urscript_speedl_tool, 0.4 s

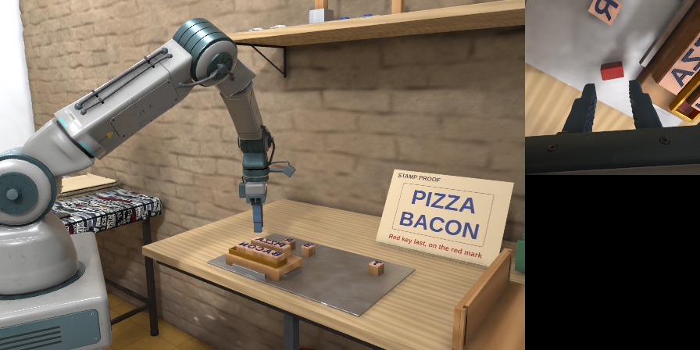R -19 363 1108, 2 100 -2, -6 -2 -100, 34. Base. Camera 433, 0 20 98, 100 2 0

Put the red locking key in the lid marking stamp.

speedl(in_tool([-0.003, 0.000, 0.066, 0.00, 0.00, -0.18]), a=5)
rq_move(176)
set_base([0.000, 0.000, 0.000])
